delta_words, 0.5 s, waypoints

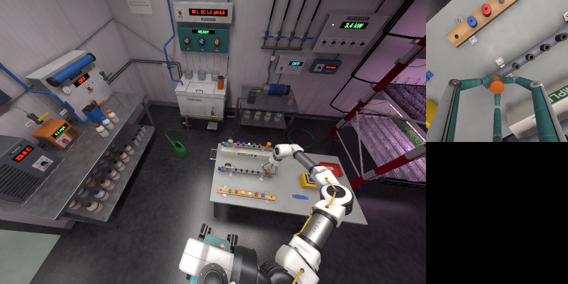R 425 1024 488, 0 100 0, -31 0 95, 25, tips 0 -19 199, 15 11 199, -16 10 200. Base. Camera 1120, 0 80 60, 100 1 0

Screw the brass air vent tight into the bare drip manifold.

R left 1 near 2 ccw 31 open 10t500494500i505502500m493503499 B500500500
